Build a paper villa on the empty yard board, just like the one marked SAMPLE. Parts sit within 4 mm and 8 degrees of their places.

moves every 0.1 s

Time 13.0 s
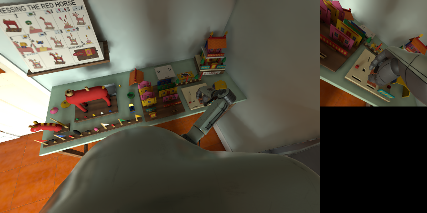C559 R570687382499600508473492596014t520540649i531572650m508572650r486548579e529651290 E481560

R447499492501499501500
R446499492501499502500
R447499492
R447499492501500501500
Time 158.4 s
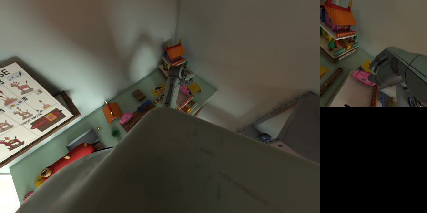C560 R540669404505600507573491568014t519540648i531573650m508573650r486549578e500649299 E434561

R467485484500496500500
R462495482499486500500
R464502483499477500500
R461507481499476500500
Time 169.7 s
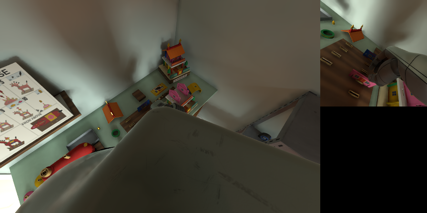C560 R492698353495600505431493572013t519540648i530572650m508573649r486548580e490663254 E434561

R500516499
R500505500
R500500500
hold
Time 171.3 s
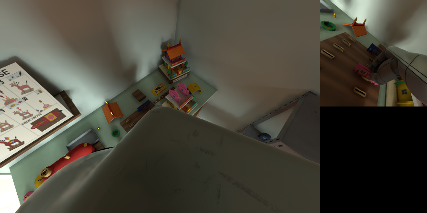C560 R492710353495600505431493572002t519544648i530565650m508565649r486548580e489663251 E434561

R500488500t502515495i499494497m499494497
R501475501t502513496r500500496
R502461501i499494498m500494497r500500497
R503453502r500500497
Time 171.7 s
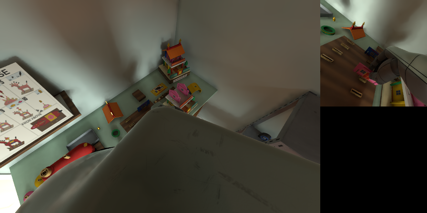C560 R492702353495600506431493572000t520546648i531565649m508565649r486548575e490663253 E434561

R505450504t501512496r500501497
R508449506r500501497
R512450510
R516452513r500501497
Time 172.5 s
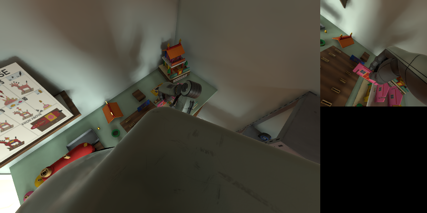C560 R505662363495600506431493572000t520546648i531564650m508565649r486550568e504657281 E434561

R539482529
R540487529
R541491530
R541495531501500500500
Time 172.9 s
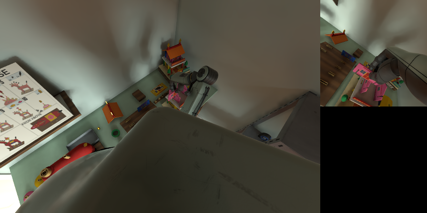C560 R525654377495600505431493572000t520546648i531564650m508565649r486552567e516647295 E434561

R541503530
R537512526
R524519517
R511521508
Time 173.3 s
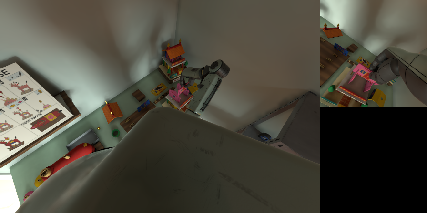C560 R539658388494600505431492572000t520546648i531564650m508565649r486552567e524639302 E434561

R503515502
hold
hold
hold
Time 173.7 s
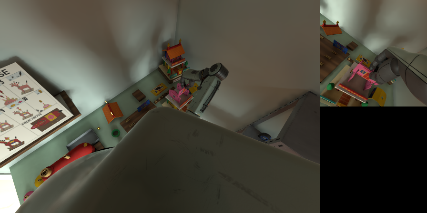C560 R541662389495600506431492572000t520546648i531564650m508565649r486552567e524640302 E434561

hold
R498502501500500499500
R498504501
R499505500500500499500
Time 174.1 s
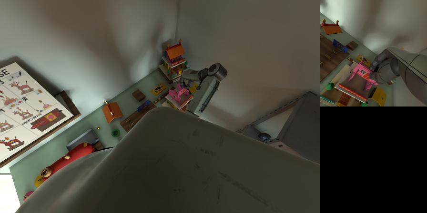C560 R540663389496600506431493572000t520546648i531564650m508565649r486552567e523641302 E434561

R500505500
R500505500
R500505500
R500506500i498493497
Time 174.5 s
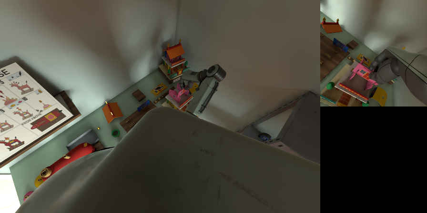C560 R540665389496600506431493572000t520546648i531564650m508565649r486552567e523641301 E434561

R500506500
R500505500
R500505500
R500506499
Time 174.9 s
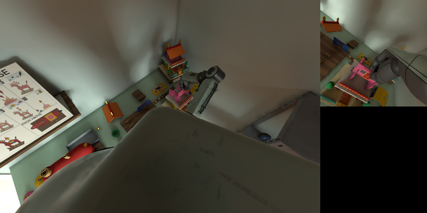C560 R540668390496600506431493572000t519546648i530564649m508565649r486552567e522642300 E434561

R500506499
R500505500
R500505500
R500505500
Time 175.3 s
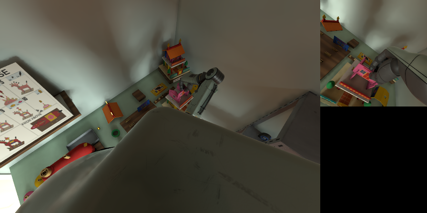C560 R540670389496600506431493572000t519546648i530564649m508565649r486552567e522642300 E434561

R500505500
R500505500
R499506499
R500506500
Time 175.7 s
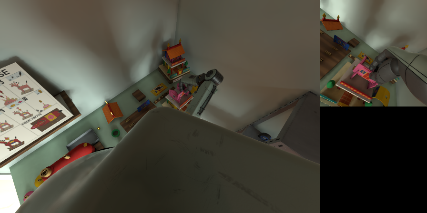C560 R540673389496600506431493572000t519546648i530564649m508565649r486552567e522643299 E434561

R500505500
R500504500
R500505500
R500505500
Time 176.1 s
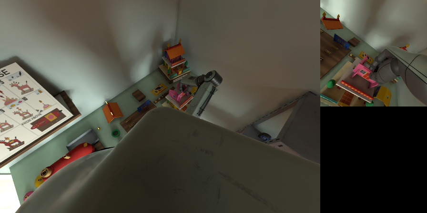C560 R540675390496600506431493572000t519546648i530564649m508565649r486552567e521643299 E434561

R500505500
R500506500
R500506500
R500505499
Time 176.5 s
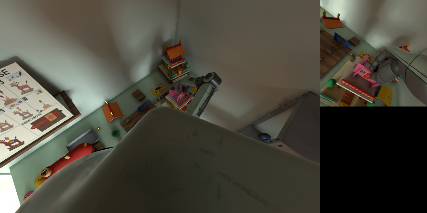C560 R540678390496600506431493572000t519546648i530564649m508565649r486552567e521644298 E434561

R500505499
R499505500
R499505500
R500506500
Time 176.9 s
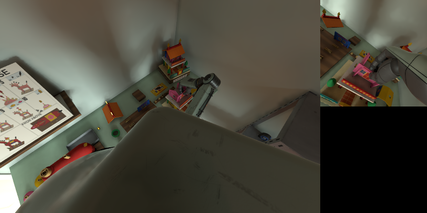C560 R540680389496600506431493572000t519546648i530564649m508565649r486552567e521644298 E434561

R500506500
R500505500
R500505500
R500505500
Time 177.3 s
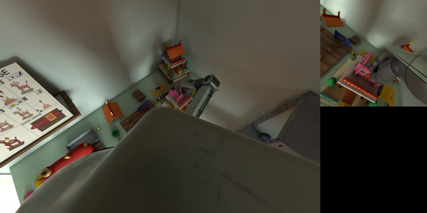C560 R540682390496600506431493572000t519546648i530564649m508565649r486552567e521644298 E434561

R500505499
hold
R500501500
hold
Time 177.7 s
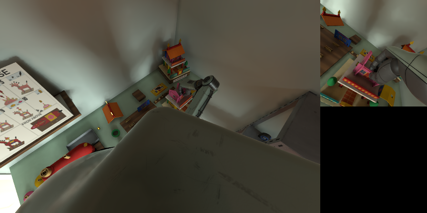C560 R540684390496600506431493572000t519546648i530564649m508565649r486552567e521644297 E434561

hold
R500500500t500506498i499497499m500497499
Rt500501500i500499500m500499500
Rt500499500i500501500m500501500
hold
R500500500t500499500i500501500m500501500
Ri500501500m500501500
Rt500496500i500504500m500504500
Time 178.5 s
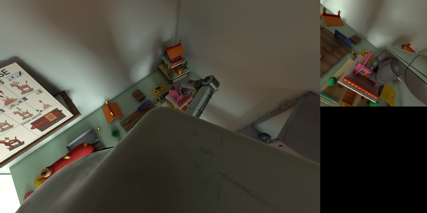C560 R540684389496600506431493572004t519544648i530566650m508567649r486552567e520644297 E434561

hold
Ri500504500m500504500r500498504
R500498500i500503500m500503500r500497507
R500488500r500497508
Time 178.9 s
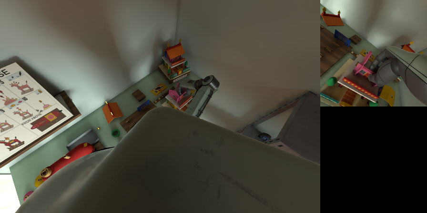C560 R540683389496600506431493572012t519540648i530571650m508572649r486549572e521644297 E434561

R498475500r500499507
R493463499i500501500r500500505
R485459498r500500503
R471471497r500500502
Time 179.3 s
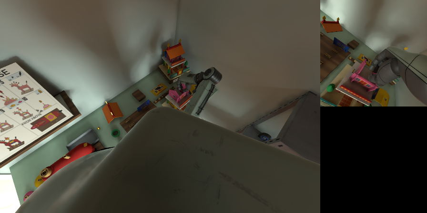C560 R535667389497600506431493572013t519540648i530572650m508572649r486549579e520643299 E434561

R457489497
R451506496
R451516496
R452521496
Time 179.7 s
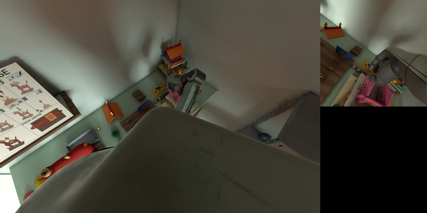C560 R517669387497600506431494572013t519540648i530573650m508572649r486549579e510649295 E434561

R453522496
R453521496500500501500
R453521496
R453521496
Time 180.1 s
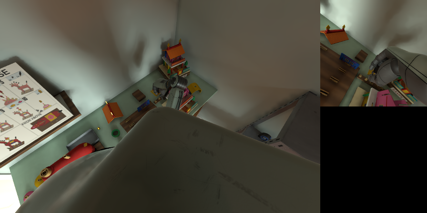C560 R494680385496600505431494572013t519540648i530573650m508572649r486549580e500655287 E434561

R453521495
R453521495
R454523496
R457527497
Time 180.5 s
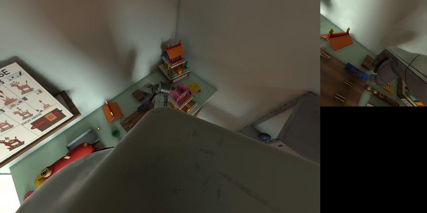C560 R476689384496600505431494572013t519540648i530573650m508572649r486549580e492658281 E434561

R463530497
R476529497
R489525498
R497515499
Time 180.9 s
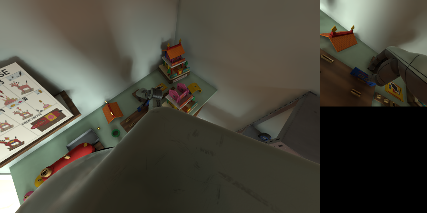C560 R464701382496600505431494572013t519540648i530573650m508572649r486549580e489659276 E434561

R500505500
hold
hold
R500507500
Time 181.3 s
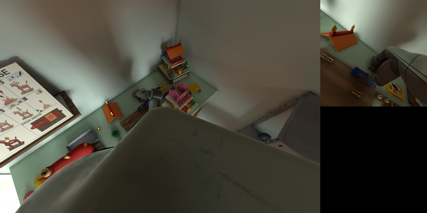C560 R464703383496600506431493572013t519540648i530573650m508572649r486549580e489660276 E434561

R500515499499500501500i500499500m500499500
R500518499t500503500i500496500m500496500
R500516500
R500510500i500496500m500496500
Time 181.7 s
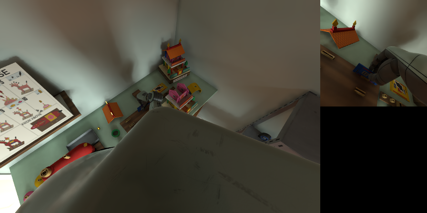C560 R464709382495600504431493572008t519542648i530569650m508569649r486549580e489660275 E434561

Rt500503500i500496500m500496500
Ri500496500m500496500
Rt500503500i500495500m500496500
Rt500499500i500499500m499500500
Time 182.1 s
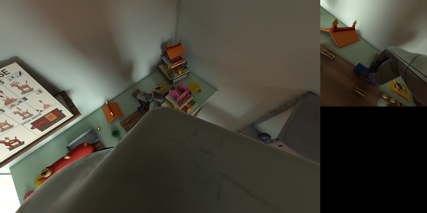C560 R464710382495600505431493572002t519544649i531565650m509565650r486549580e489660275 E434561

Rt501505499i500499499m499498499r500500499
R500498500t501511496i499497498m499496497r500500496
R500488500t502515495i499494498m500494497
R501475500t501513496i499494498r500500496
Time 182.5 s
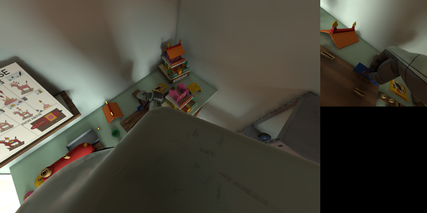C560 R464708382495600505431493572000t520546648i531565650m508565649r486549576e489660275 E434561

R505462502i499493497m500493497r500500497
R511454504r500500497
R520453507i498494498r500501497
R528457510r500501497
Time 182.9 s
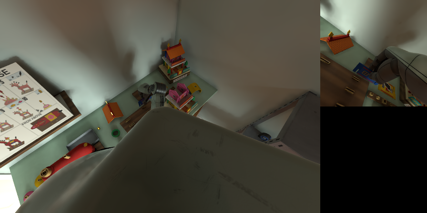C560 R471687385495600505431493572000t520546648i531565650m509564649r486549572e490658280 E434561

R534462512
R539466513r500501497
R542471514
R544475515500500500500
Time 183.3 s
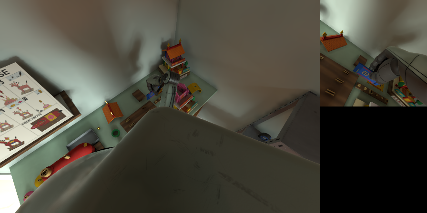C560 R485675390495600505431493572000t520546648i530565650m509564649r486550569e497653291 E434561

R545478515r500501499
R547480516
R547481516
R547481515500500500500
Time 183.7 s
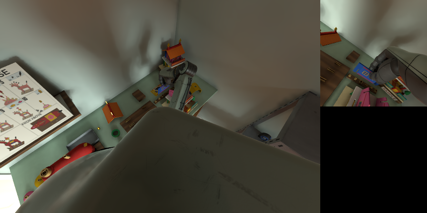C560 R508665397494600505431492572000t520546648i530565650m509564649r486551568e507646301 E434561

R547483516
R545487515
R534496511
R522505507
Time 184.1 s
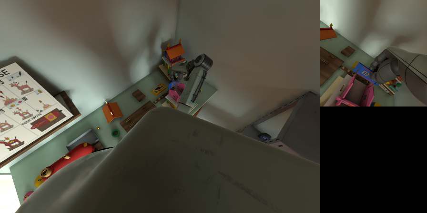C560 R524661403494600505431492572000t520546648i530565650m509564649r486551568e517637309 E434561

R509505503
R502501500
hold
hold
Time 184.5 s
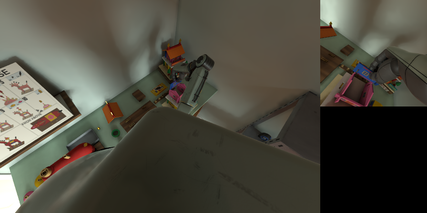C560 R527662404494600505431492572000t520546648i530565650m509564649r486551568e519636310 E434561

R500501500
R499502501499499500500
R499504501
R499505500
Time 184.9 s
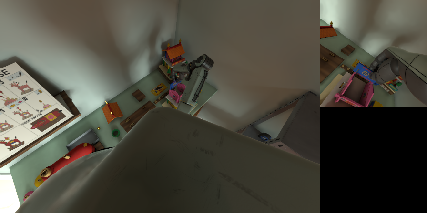C560 R526663404494600504431493572000t520546648i530565650m509564649r486551568e519636310 E434561

R500506499500499500500
R500505500
R500505500
R500505500
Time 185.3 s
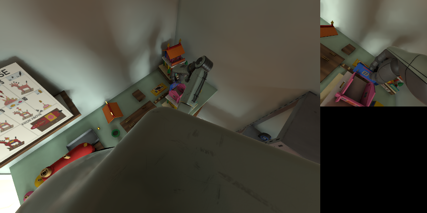C560 R526666404494600504430493571000t520546648i530565650m509564649r486551568e518636310 E434561

R500506500
R500505500
R500505499
R500505500
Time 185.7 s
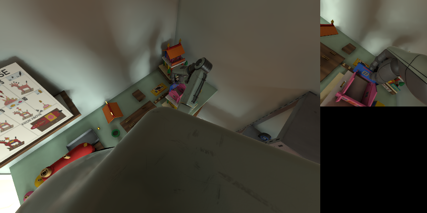C560 R526668404494600504430493571000t520546648i530565650m509564649r486551568e518637310 E434561

R500505500
R500505500
R500506500
R500506500
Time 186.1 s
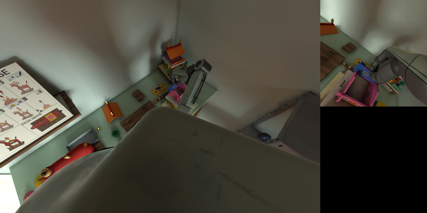C560 R526671404494600504430493571000t520546648i530565650m509564649r486551568e518637309 E434561

R499505499
R500505499
R500505500
R500505500
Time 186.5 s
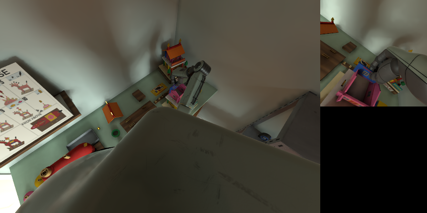C560 R526673404494600504430493571000t520546648i530565650m509564649r486551568e518638309 E434561

R500505500
R500506500
R500506500
R500505499
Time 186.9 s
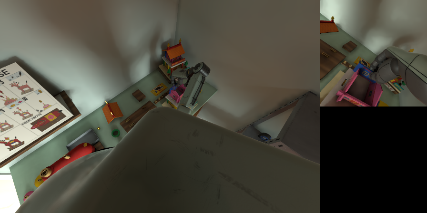C560 R526676404494600504430493571000t520546648i530565650m509564649r486551568e518638308 E434561

R500505499m499495498
R500505500
R500505500
R500505500
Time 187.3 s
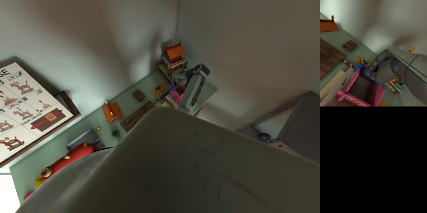C560 R526678404494600504430493571000t520546648i530565650m508565650r486551568e517638308 E434561

R500505500
R500505500
R499505500
R499505500
